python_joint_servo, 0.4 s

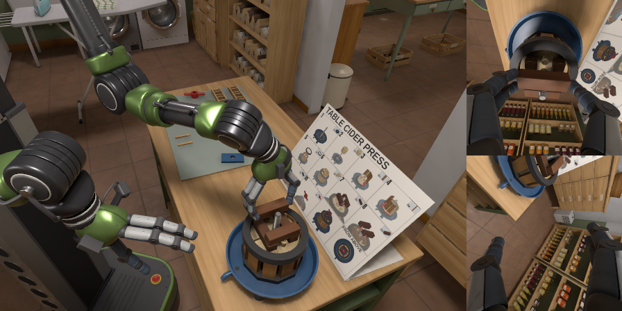R joints -8 -17 133 0 -106 0, 458 -170 295, 76 10 -64, 63 9 77, 126, tips 0 -75 146, 12 74 147, -12 74 147. L joints -21 17 86 -29 -73 -116, 622 48 217, 12 -17 -98, 79 61 0, 76, tips 0 46 146, 12 -47 147, -12 -47 147. Torso joints 822. Base. Camera 639 -407 773, -18 72 -67, 97 25 1
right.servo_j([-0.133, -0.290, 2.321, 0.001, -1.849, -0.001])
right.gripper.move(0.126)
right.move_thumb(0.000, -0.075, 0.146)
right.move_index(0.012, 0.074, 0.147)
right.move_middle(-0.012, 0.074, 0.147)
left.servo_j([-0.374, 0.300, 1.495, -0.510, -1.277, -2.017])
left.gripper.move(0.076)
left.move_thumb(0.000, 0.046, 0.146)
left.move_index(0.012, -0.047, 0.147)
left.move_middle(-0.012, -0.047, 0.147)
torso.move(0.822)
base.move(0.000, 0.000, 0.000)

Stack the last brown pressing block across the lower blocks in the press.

left.servo_j([-0.376, 0.304, 1.466, -0.526, -1.264, -2.010])
left.gripper.move(0.061)
left.move_thumb(0.000, 0.037, 0.145)
left.move_index(0.012, -0.039, 0.147)
left.move_middle(-0.012, -0.039, 0.147)
